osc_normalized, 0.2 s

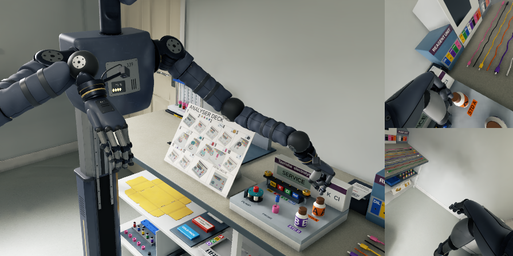R 489 -255 458, 0 0 -100, 100 0 0, 96, tips 15 -12 123, 21 106 124, 4 106 125, -13 107 122, -28 104 102. L 648 470 147, 0 0 -100, -50 -87 0, 0, tips 21 -44 80, 17 -51 125, 6 -43 75, -10 -40 66, -22 -39 60. Base. Camera 1260 -698 894, -69 61 -39, 66 75 3

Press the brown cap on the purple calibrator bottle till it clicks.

[0.000, 0.000, 0.000, 0.000, 0.000, 0.000, -1.00, 0.000, 0.000, 0.000, 0.000, 0.000, 0.000, 0.000, 0.000, 0.000, 0.000, 0.000, 0.000, 0.000, 0.000, 0.000, -0.006, -0.238, 0.070, -0.001, -0.001, -0.099, 1.00, 0.000, 0.000, 0.000, 0.000, 0.015, -0.002, 0.000, 0.000, 0.000, 0.000, 0.000, 0.000, 0.000, 0.000, 0.000, 0.000, 0.000, 0.000]
